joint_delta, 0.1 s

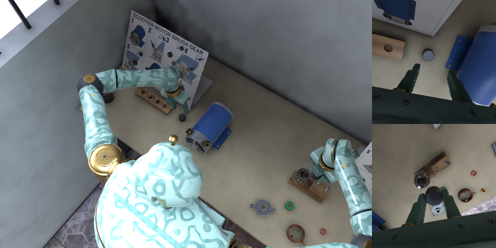R joints 116 51 -113 98 -109 95 -142, 507 -294 980, -1 0 -100, -40 -92 1, 33. L joints 94 61 -102 101 117 -80 65, 473 300 879, -1 -21 -98, 7 -98 20, 56. Torso joints 305. Base. Camera -27 -199 2143, 32 31 -89, 61 -79 -6

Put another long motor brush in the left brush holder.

R500500500500500500500490 L503452467497424472594500 B500500500
